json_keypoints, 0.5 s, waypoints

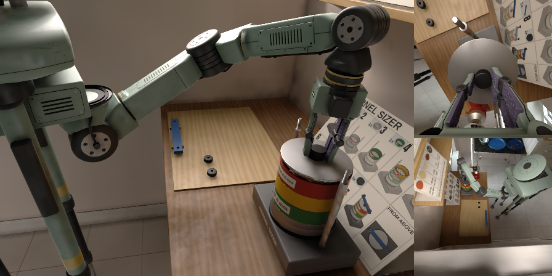R 628 -361 257, -3 4 -100, 77 -64 -5, 32. Base. Camera 176 -667 593, 42 73 -54, 87 -49 1
{"arm": {"points": [632.1, -365.5, 377.2, 608.5, -344.2, 258.6, 648.4, -377.7, 256.1]}, "base": [0.0, 0.0, 0.000]}

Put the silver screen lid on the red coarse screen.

{"arm": {"points": [630.0, -364.4, 370.5, 620.9, -355.0, 250.7, 636.5, -368.0, 250.3]}, "base": [-0.1, 0.1, 0.000]}
